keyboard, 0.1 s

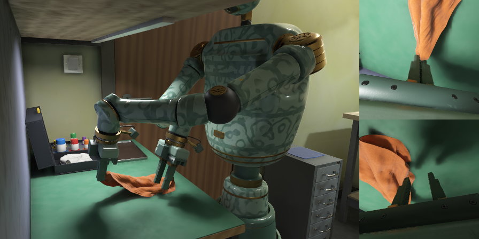R -46 353 792, -30 94 -17, 56 3 -83, 37. L -223 327 768, -21 96 17, 43 24 -87, 2. Base. Camera 404, 1 19 98, 100 -3 0

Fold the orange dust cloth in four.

R> f8 s1 i1 L> x2
